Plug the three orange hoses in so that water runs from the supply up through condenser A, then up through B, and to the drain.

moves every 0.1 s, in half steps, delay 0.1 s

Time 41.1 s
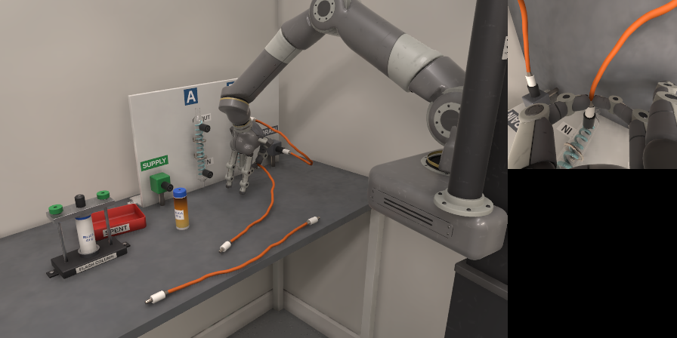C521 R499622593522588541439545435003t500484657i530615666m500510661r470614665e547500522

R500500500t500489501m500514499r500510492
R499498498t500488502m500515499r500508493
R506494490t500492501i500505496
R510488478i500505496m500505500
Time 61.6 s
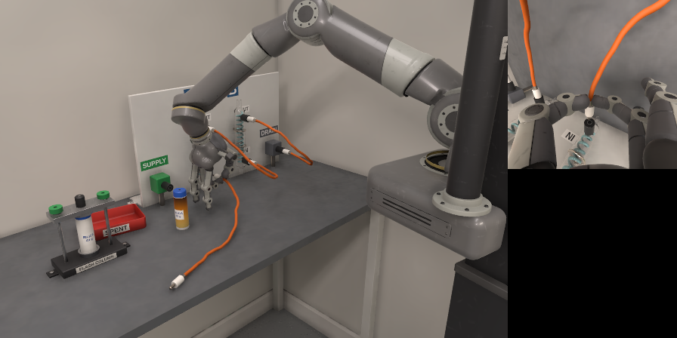C521 R472621558525589539435545440002t500483658i530594676m500509662r470594677e533503508

Rt500510495i500502499m500483490
hold
Ri500498501m500482489r500498500
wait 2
R496500505504494502500i500498501r500499501
R491502512508488507500
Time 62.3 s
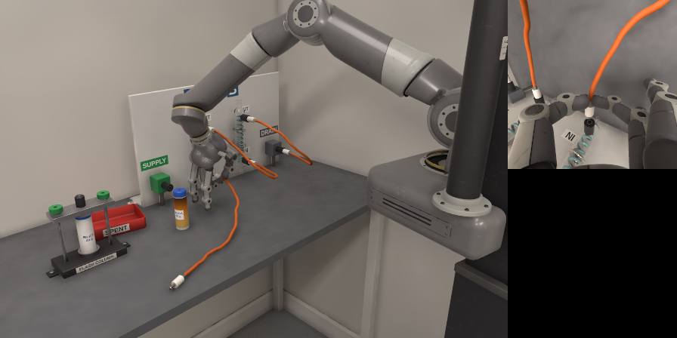C521 R472621558525589539435545440002t500483658i530596676m500509662r470595675e533503508

R491504512506490506500
R494506510t500511494m500481488
R495506512500498500500m500482488
R497506511
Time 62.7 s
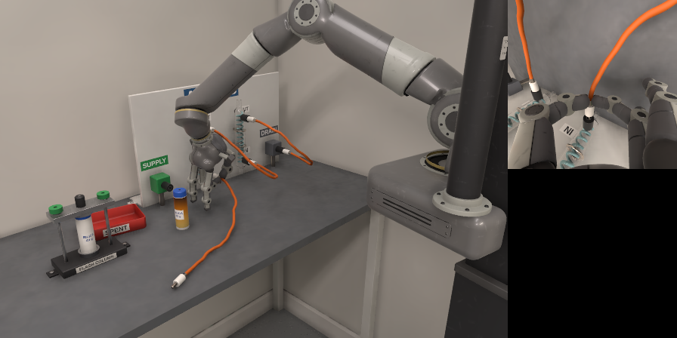C521 R471621560520588544437546437002t500483658i530595676m500509662r470595676e534502508

R497504506
R496500505
R495498503
R493496504t500512493m500480486
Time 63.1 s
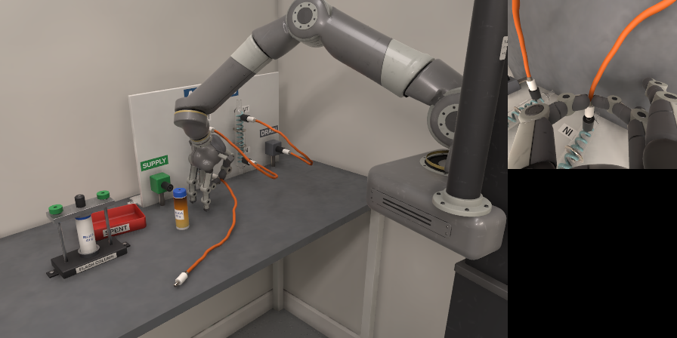C521 R470622562520588544437546437002t500483658i530595676m500509662r470595676e533504509

Rt500514492m500477484
Rt500516490m500474481
Rt500517489m500472479
Rt500515491i500502499m500475482r500502499
Ri500504498m500476483r500504498
R500498500i500505497r500505497
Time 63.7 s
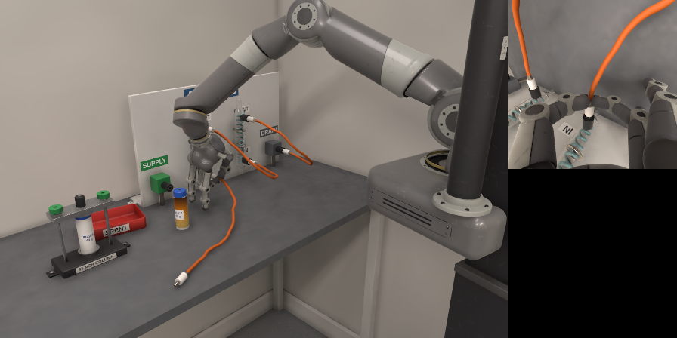C521 R469622562520588544437546437001t500484658i530595676m500508661r470595676e533504509

R505498497i500505497m500475482r500505497
R508498491t500516490m500474481
R511496487t500514492i500499501m500477484r500499501
R508494486500498500500t500511494i500495503m500482488r500495503e508488502
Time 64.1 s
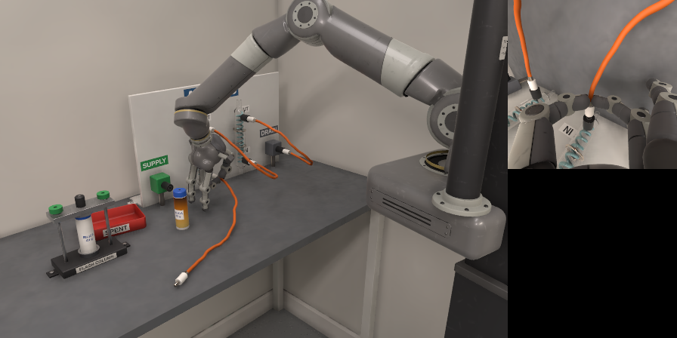C521 R470622561520588544437546437001t500484658i530600673m500508661r470600673e533503509

R506496490t500508496i500496502m500485491r500496502
R506498494t500506497i500501500m500489494r500500499
R502498496t500504498i500507496m500492495r500507496
R501496497i500511494m500492495r500512494
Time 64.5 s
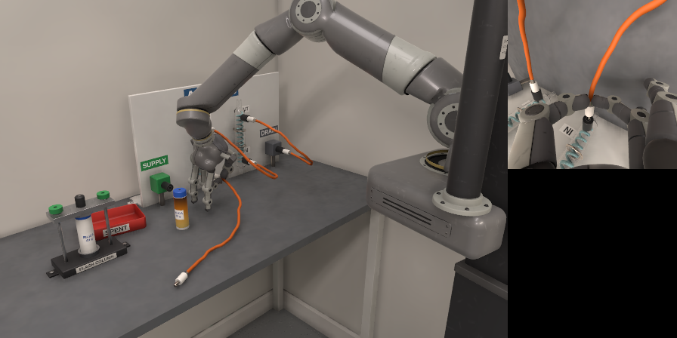C521 R472621559519588544438546436002t500483658i530597675m500509662r470597675e535501509

Ri500511494r500512494
Rt500505497i500508495m500490494r500508495
Rt500506497r500503498
Ri500500499m500489494
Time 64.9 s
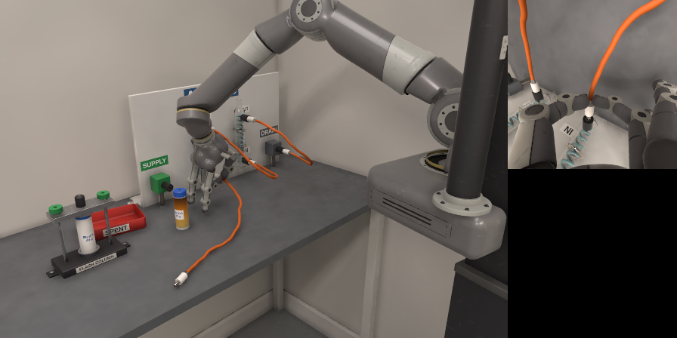C521 R472621558519588544438546436003t500483659i530609669m500509662r470609669e535500508

Rt500507497i500499501m500488493r500499501
Rt500507496i500498502m500487492r500497502
Rt500508496i500497502r500496502
Ri500495503m500486491r500496502
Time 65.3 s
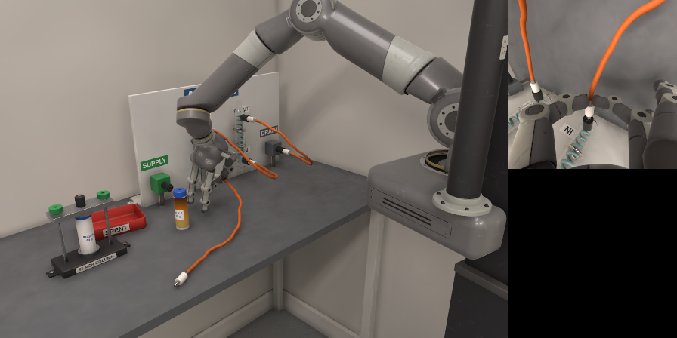C521 R472621558519588544438546436003t500483659i530610668m500509662r470609669e535500508

R497502506499500498500t500509495m500485491r500496502
R491506517495500496500i500496502r500496502
R491508517t500506497i500498501m500489494r500498501
R494508513t500504498i500503498m500492495r500503499
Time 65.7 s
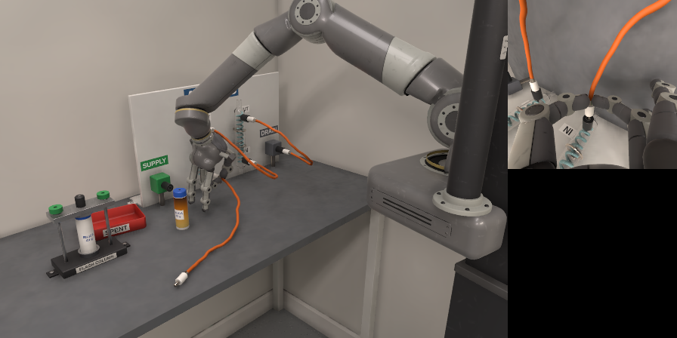C521 R471621560521588543439546436002t500483659i530605671m500509662r470604671e534503509

R496504509i500506496r500507496
R496506509i500508495r500507496
R496504509t500505497m500491494r500505497
R495500507i500504498m500491495r500503498
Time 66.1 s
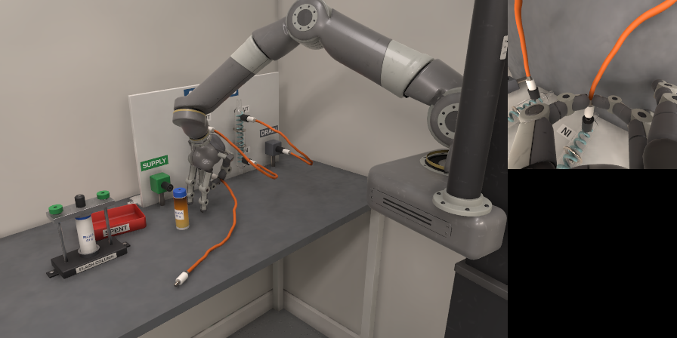C521 R470623562521588542439545435003t500483659i530609669m500509662r470609669e533506510

R493496508i500503498r500503498
R490496510i500503498r500503498
R491496508i500503498r500504497
Ri500503498
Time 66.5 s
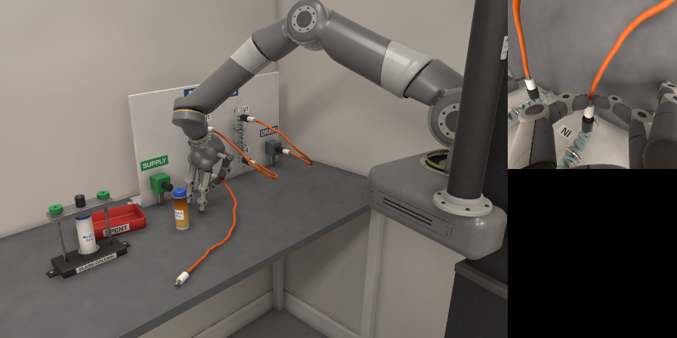C521 R469623563521588542438545436003t500483659i530613666m500509662r470613666e533506510

Rt500505498
R497498506500500500500i500501499r500502499
Rm500490495r500501499
R494494506497502495500
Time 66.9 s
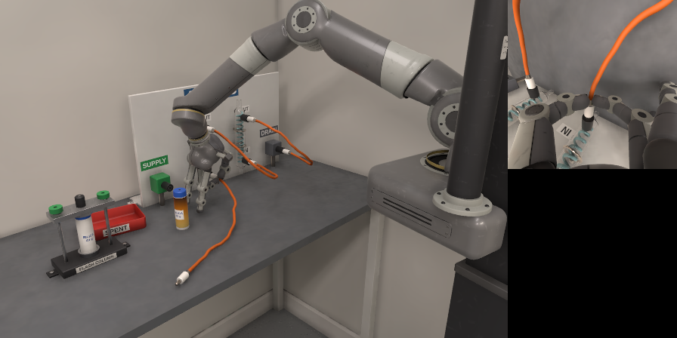C521 R469623563521588542438545436003t500483659i530616664m500509662r470616664e532506510

R491490505491504489500r500501499
R491492508491504492500t500506497m500489494r500499500
R488496511t500505498m500491495r500499500
R486496515
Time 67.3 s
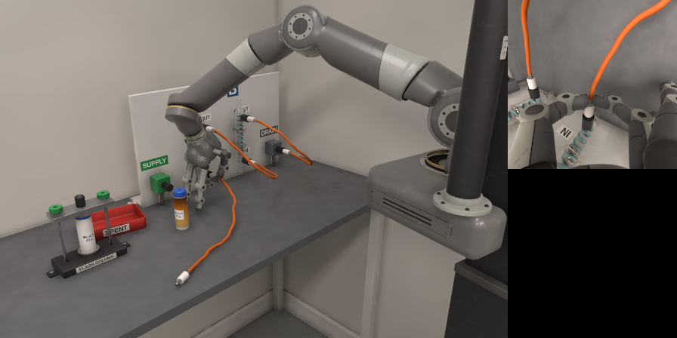C521 R468622563527589537439545435003t500483659i530616664m500509662r470617663e531510511

R483498519r500501499
R482498520
R482494520
R483494522
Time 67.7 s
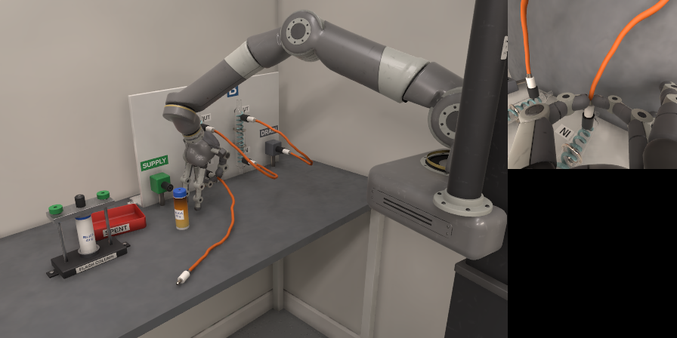C521 R467622564528589536439545435003t500483659i530616664m500509662r470616663e529513511

hold
hold
R492498509t500504497i500501499m500492495r500502500
R498500501501500502500t500499498i500504497m500500496r500503498
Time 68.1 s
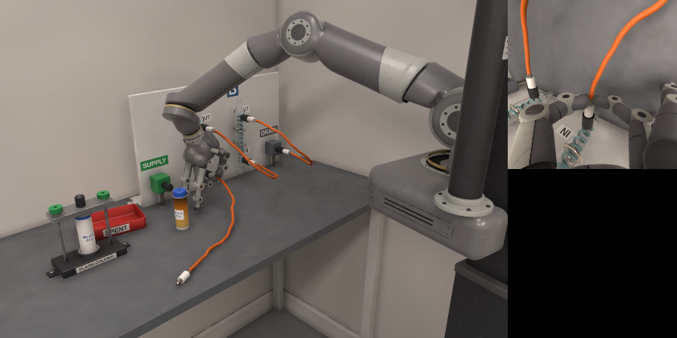C521 R467622564528589536438545436003t500483659i530616664m500509662r470616663e529513511

R500500500t500492500i500507495m500511497r500506495
R502498499t500490500i500507494m500515498r500506495
R504492491t500489501m500515500
R510488481t500494500i500502498m500509501
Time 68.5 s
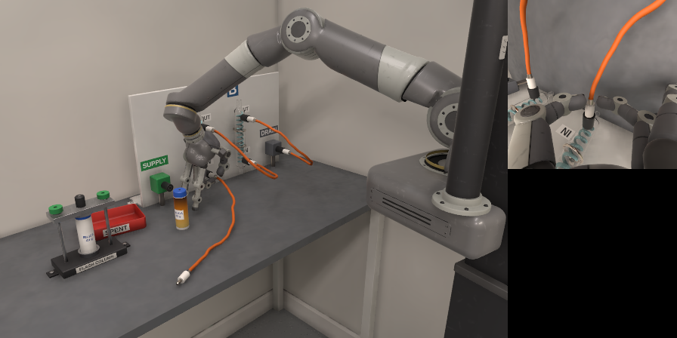C521 R468621564527589536438545436020t500476658i530623659m500519660r470623658e530511511

R516482468500498500500
R524482458498494501500m500501500
R538498450495480503500
R549516446494466506500e552436507
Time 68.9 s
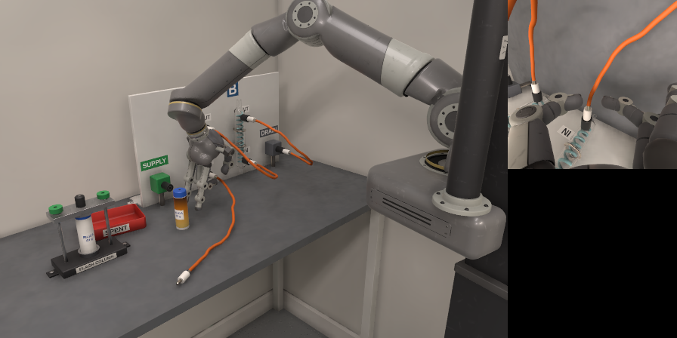C521 R472618556525590537440544433030t500472658i530625657m500525660r470625657e533503509

R545516434492458509500
R534504423489452509500
R514484413489454509500
R496466410490460506500
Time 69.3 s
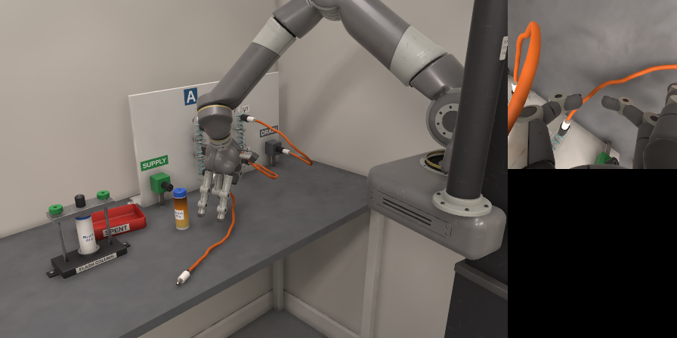C521 R480620540507593536464536414030t500472658i530625657m500525660r470625657e545489508

R482454413490464503500
R473448418490468503500
R468448421490470503500
R464450419490468503500
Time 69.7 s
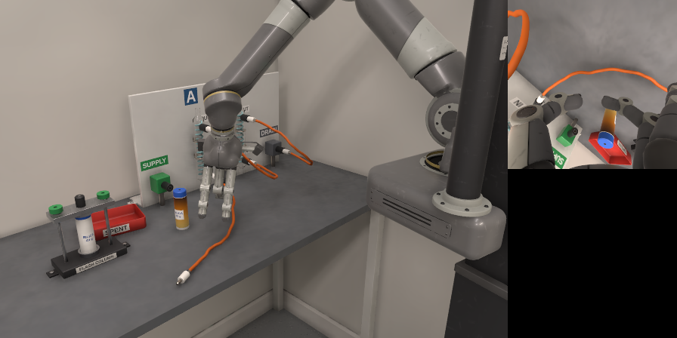C521 R476612523495595531485530406030t500472658i530625657m500525660r470625657e552479503

R467460415489464502500
R468470412487458501500
R472486412485454502500
R475500417485452502500
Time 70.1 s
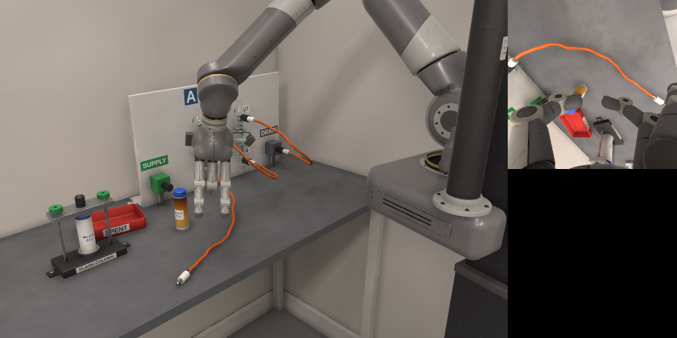C521 R468602501485597519517521404030t500472658i530625657m500525660r470625657e555475500

R480514421486450499500e492528537
R483522427485450497500e484540544
R487532434484452496500
R488540435484450496500
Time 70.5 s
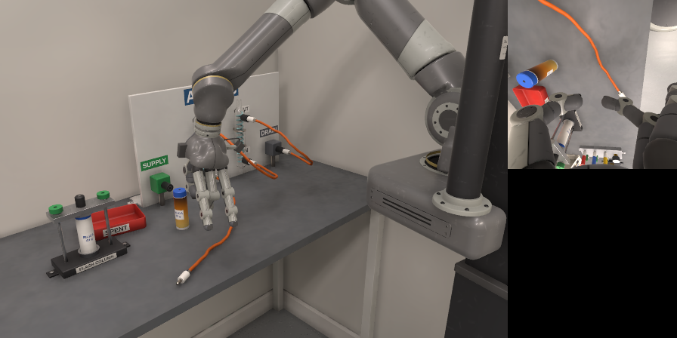C521 R464606484482598502552511415030t500472658i530625657m500525660r470625657e554480507

R491544436485450495500
R489544437487450494500
R491544436487450494500
R492548438488452491500
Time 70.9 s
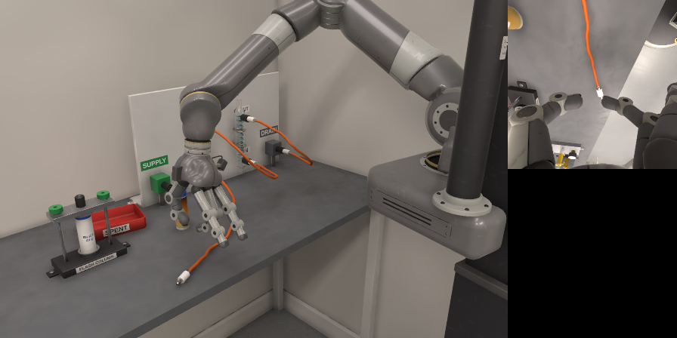C521 R461615469490598486581500442030t500472658i530625657m500525660r470625657e545493514

R493548453492464493500
R496544472495480496500
R498532489499492498500
R499522498
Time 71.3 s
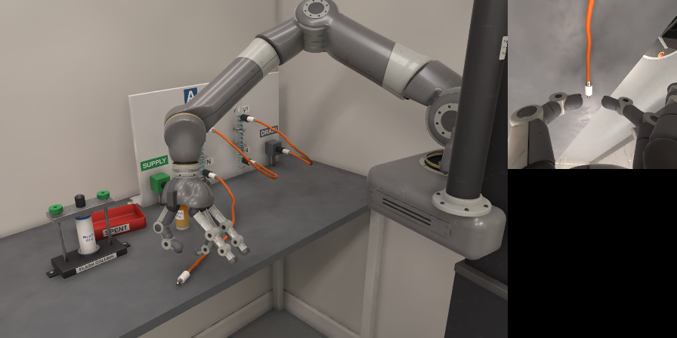C521 R460625460499598479592493462030t500472658i530625657m500525660r470625657e536506515

R500514500
R501508502
hold
hold
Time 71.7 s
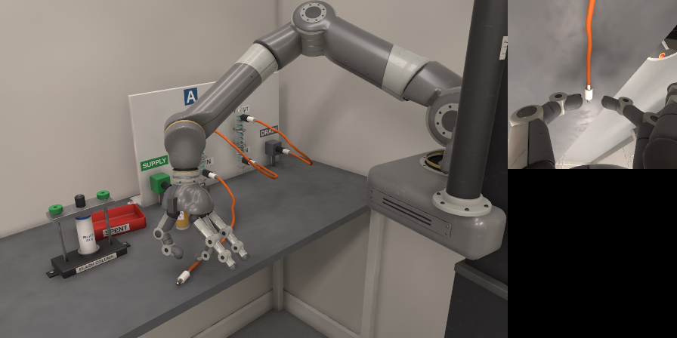C521 R460628460499598479592493462030t500472658i530625657m500525660r470625657e535508514

R500500500
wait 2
R498518501500498500500
R497536502500496500500t500505500m500496500
R497540502500496500500t500506500m500495500
R498534501m500495500
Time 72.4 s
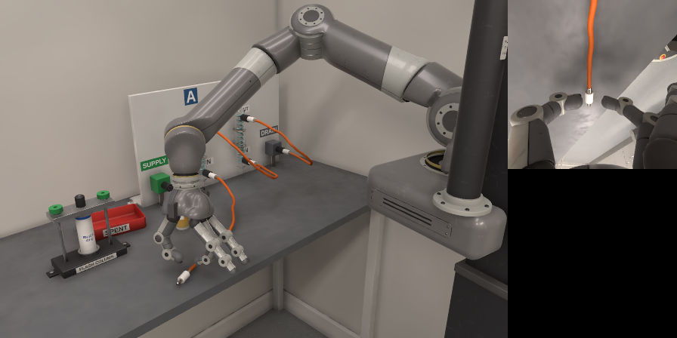C521 R460632460499598479593493464029t500473658i530625657m500525660r470625657e533511514

R500528500501498502500t500504500m500495500
R500524500t500503500m500495500
R501514502m500495500
Rt500502500m500495500
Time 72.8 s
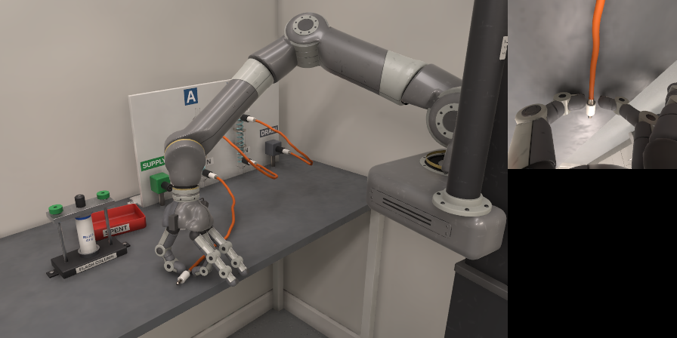C521 R459639460499598480593494465016t500479657i530625657m500519660r470625657e531515514

Rt500502501m500495500
R503506501t500503501m500495500
Rt500503501m500495500
Rt500504501m500495500
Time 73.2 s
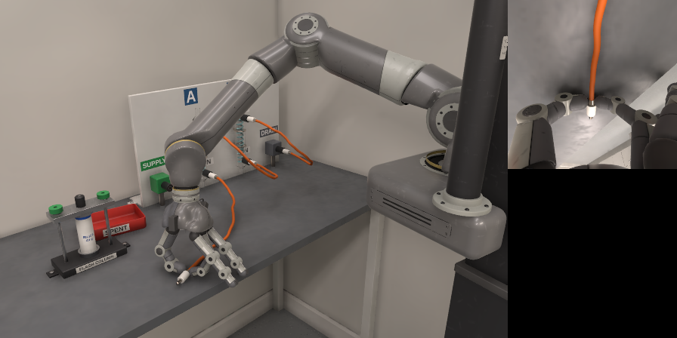C521 R459639460498598480594494465009t500481657i530625657m500513660r470625657e531515514

Rt500499501m500499500
Rt500507497i500497503m500488493r500497502
R504504500t500514492i500493506m500477484r500494505
R504498500t500520488i500493506m500470477r500493506
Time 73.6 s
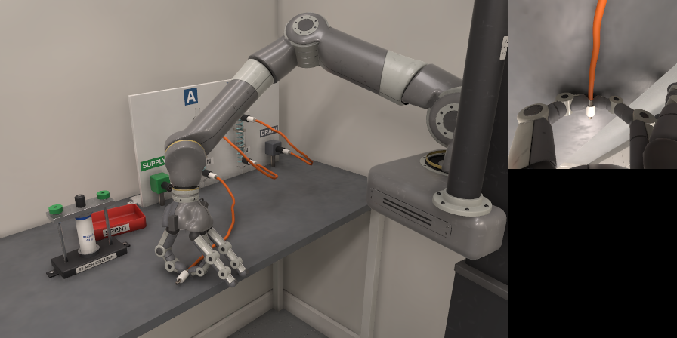C521 R459639460498598480594494465006t500482657i530624657m500511660r470624658e531515514

R504486502499502498500i500492506r500492506
R502466511499510498500t500517490i500492506m500472480r500492506
R503452521502522499500t500514492i500492506m500476484r500492506
R506448534502536499500t500511494i500492505m500481488r500492505
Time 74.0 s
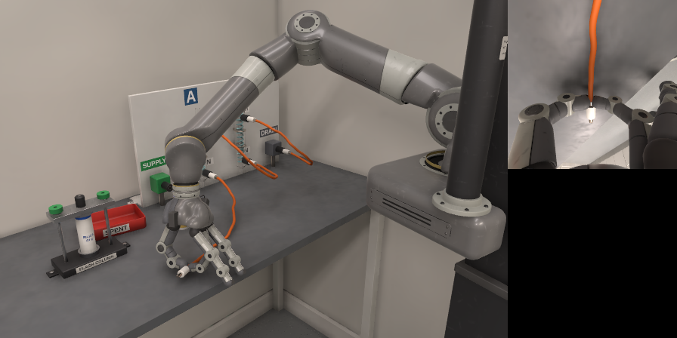C521 R459637461499598480593494463002t500484656i530617664m500509659r470616664e532512515

R506446543502548499500i500492505m500480488r500492505e540454514
R508446549501552497500t500514493i500492505m500477485r500492505e543452510
R508446549501552497500t500516491i500492505m500474482r500492505e540448502
R505448548502552499500t500518489i500492505m500472479r500492505
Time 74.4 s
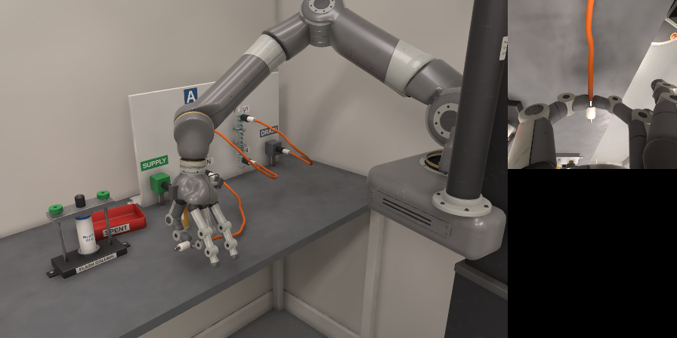C521 R461624470493598483574493433002t500484657i530606671m500509660r470606671e541501516

R505448548501552497500t500519488i500494503m500469476r500494503
R505448553501552497500r500497501
R501450553501552497500t500519488i500499500
R497452555501552497500i500498500r500498500
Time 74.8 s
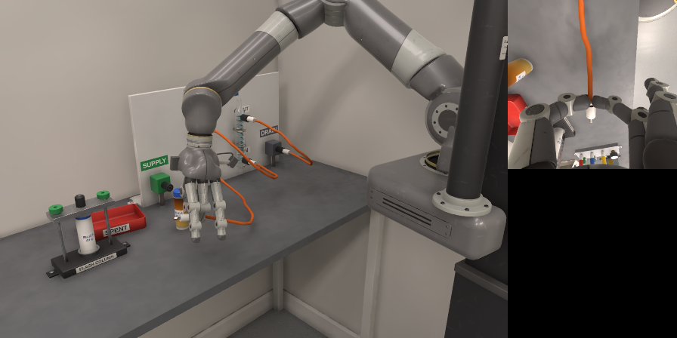C521 R462613480488598487546493411001t500485657i530598675m500509660r470598675e549490515

R495454559501552497500i500498501r500497501
R492456562501552497500
R487456565501552497500
R484460567501552497500
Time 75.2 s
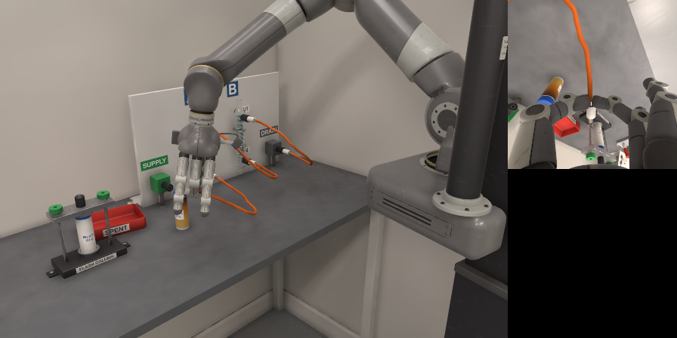C521 R460601495485599493501493400000t500485657i530596676m500509660r470595676e555483512

R478462570501552497500
R474466575499552498500
R472470579499552498500
R470480580501552497500
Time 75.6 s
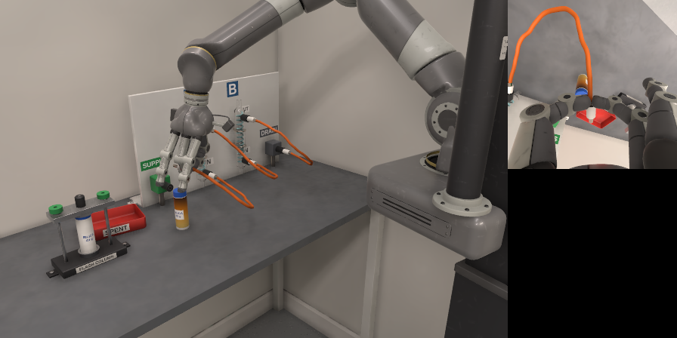C521 R457594508485599498466493406000t500485657i530596676m500509660r470595676e555481510

R468494576502552499500
R466528566500544500500
R471560554500534500500e461554520
R478580534500520500500
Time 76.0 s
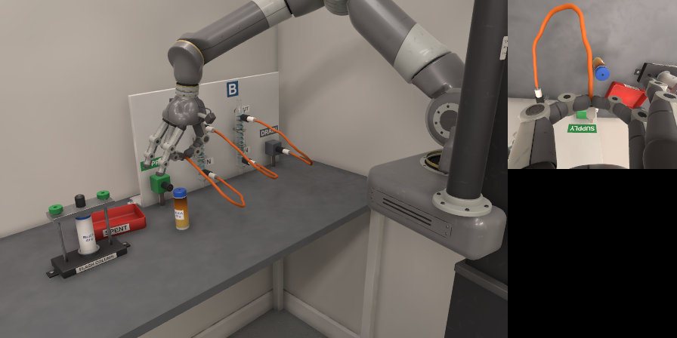C521 R449593527487599503429493430000t500485657i530596676m500509660r470595676e548487511

R484586516501508502500
R491576505503502501500
R497562502
R498548501501500502500
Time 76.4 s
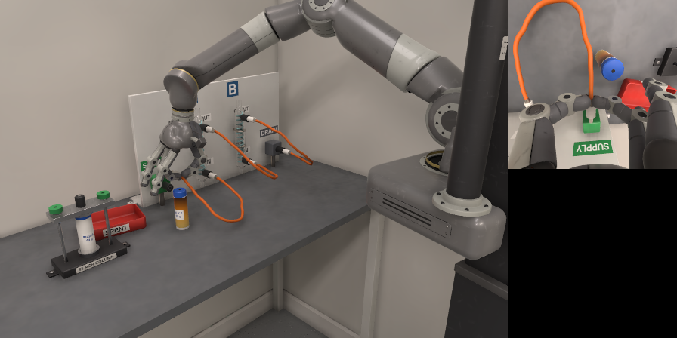C521 R445608533488599504422493438000t500485657i530596676m500509660r470595676e541499514

R500536500t500518489i500499500m500471478r500499500
R499522498t500515491i500497501m500475483r500496502
R499514498t500511494i500495502m500480488r500493503
R500508500t500509495i500495502m500484490r500496502
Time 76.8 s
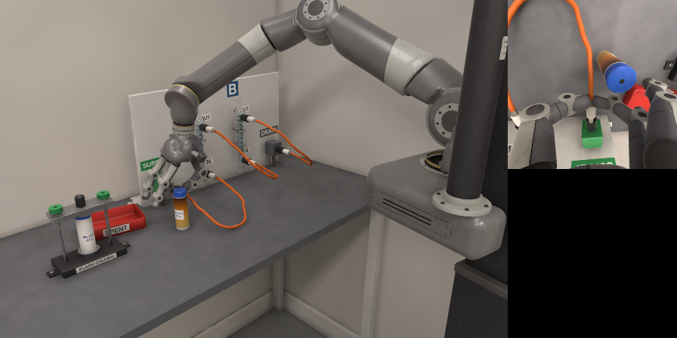C521 R445619533488599505422494438001t500485657i530594677m500509660r470594676e539503515

R501504502i500498501m500483490r500499500
Ri500501499r500503499
R500500500
Ri500503499r500503499
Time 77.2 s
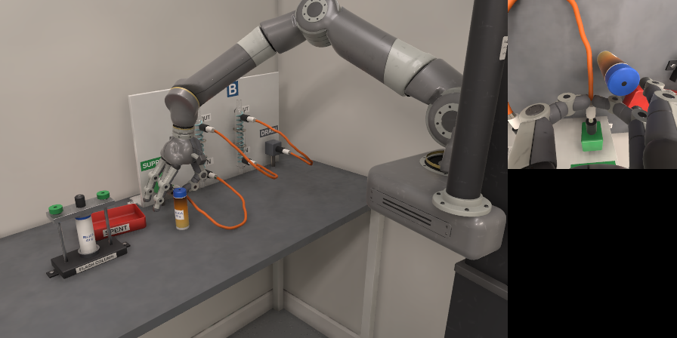C521 R445620533488599505422493438001t500484658i530591678m500509661r470590678e538503515

hold
hold
R497502506491494492500
R492504514482490485500
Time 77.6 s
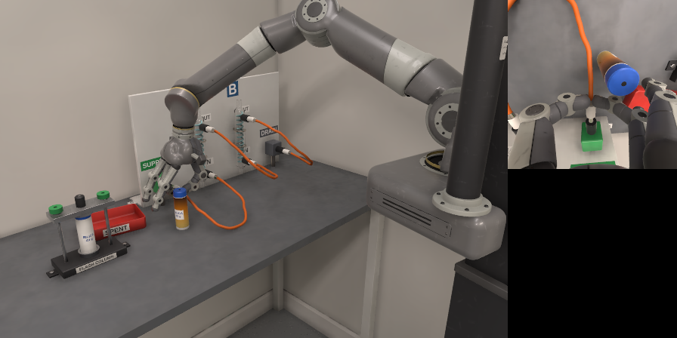C521 R445620533489599504423494437001t500484658i530594677m500509661r470593677e538504515

R490508515485494490500t500511494i500500499m500481488r500501499
R492508507t500513493m500479486
R496506505
R495508507t500510495i500499500m500483490r500500501
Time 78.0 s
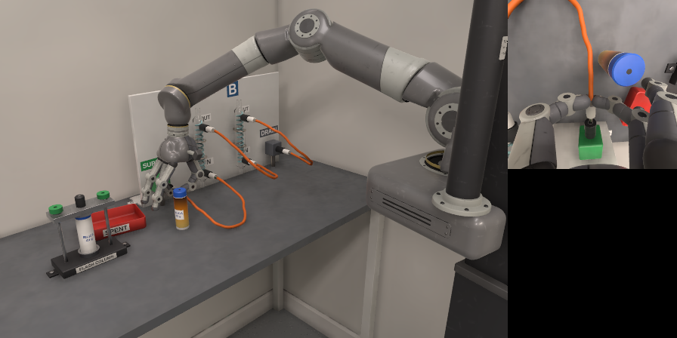C521 R443621535494600495425493435001t500485658i530594676m500509661r470594676e535513518

R495506507i500500501r500500501
R496500505
R495494507t500512493i500501500m500480487r500500499
R493494508t500514491m500477484
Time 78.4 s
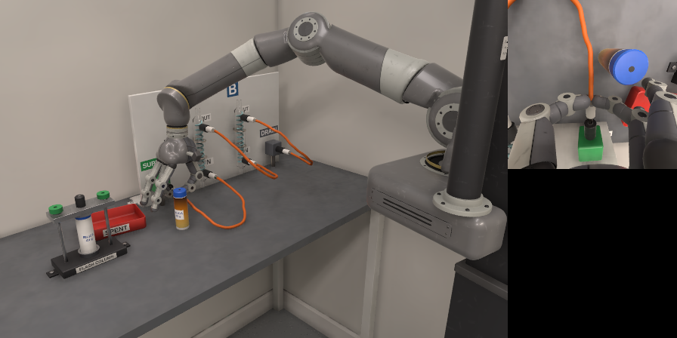C521 R442622536495600495425493435002t500484658i530594677m500509661r470594677e534515517

Rt500516490m500474481r500501499
Rt500518489m500472479
Rt500520487m500469476
Rm500468475
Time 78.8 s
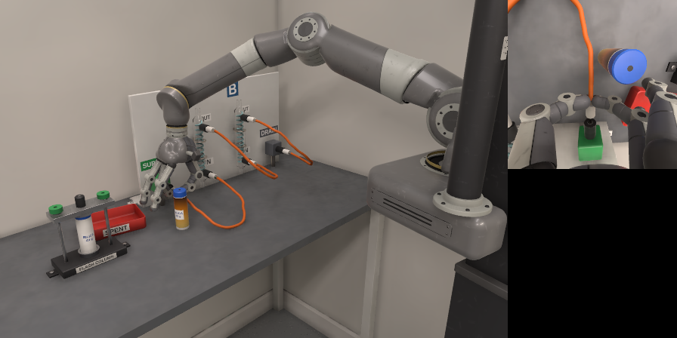C521 R442622536495600495424493435001t500485658i530594676m500509661r470595676e534515517

hold
R499496503504498502500
R505496497t500520487
hold
R502500499t500518489i500498501m500472479r500498501
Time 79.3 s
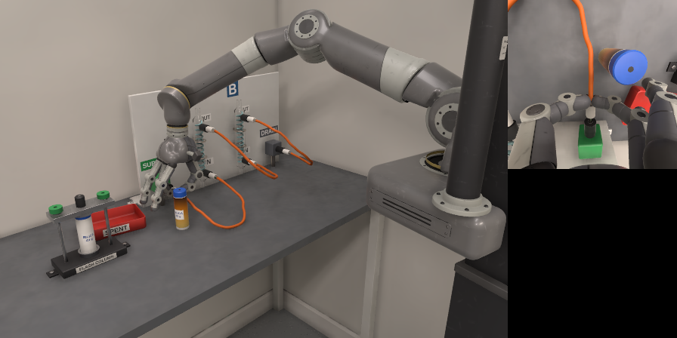C521 R442621536494600497425493434000t500485658i530594676m500508661r470595676e535513517

R498500504t500514491i500494502m500477484r500494503
R495500507t500511494m500481488
R493500508t500510494i500498501m500483489r500498501
R494500506i500502499r500502499
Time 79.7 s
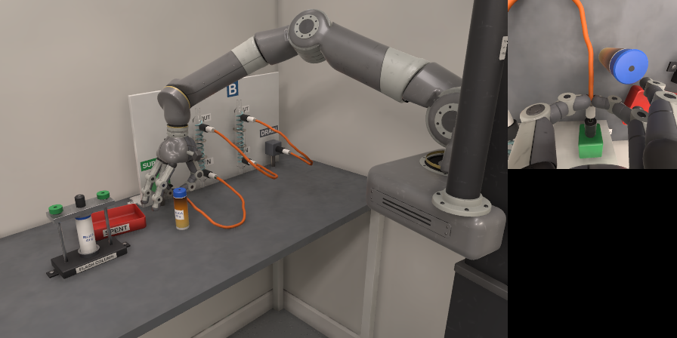C521 R442621536494600496425493434001t500485658i530590678m500509661r470591678e534513517

R494498506t500512493i500504499m500481487
Rt500514492m500478485r500503498
R498498504501500502500t500516490i500503499m500475482
R498498504t500518489m500472480r500502499
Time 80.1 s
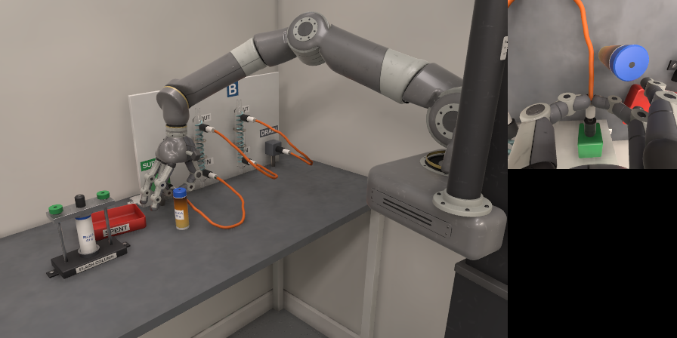C521 R441622536494600496425493434001t500484659i530593677m500509662r470592677e534514517

Rt500519487m500470476
Rt500521486m500468474
R497498506500496500500
R497498506499494498500m500468474
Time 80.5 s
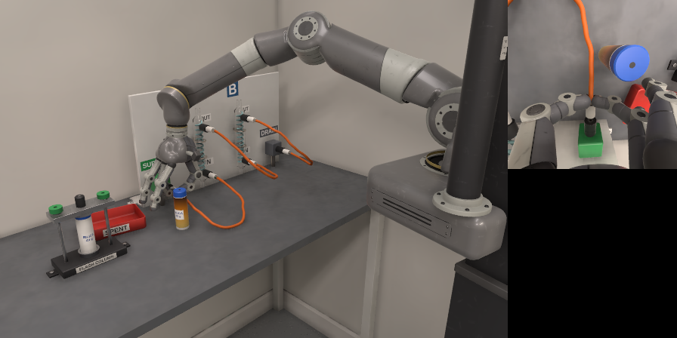C521 R441622537494600496425493434000t500485658i530594677m500508661r470594676e534514517

R494498510
R489498513
R487496514
R487496514
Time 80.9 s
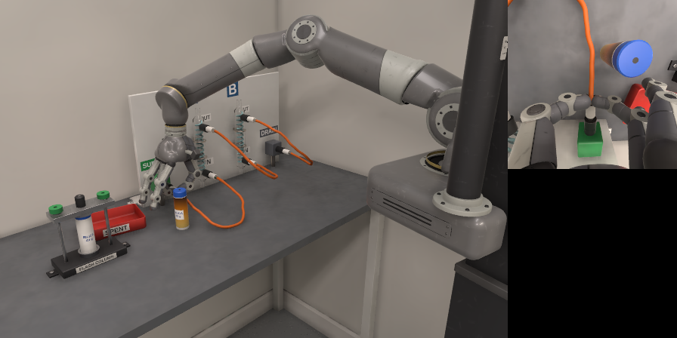C521 R441622538495600495426493433000t500485658i530594677m500508661r470594676e533516517

R485496518
R483496522
R480494525
R480494525
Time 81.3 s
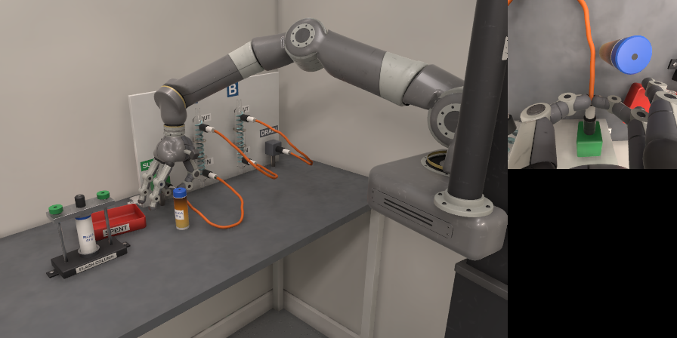C521 R440622538495600495426493433000t500485658i530594677m500508661r470594676e532518517

R483496522
hold
hold
R491498512501498502500t500518488i500503498m500472478r500503499
R498500501500500500500t500506495i500515492m500488489r500514493
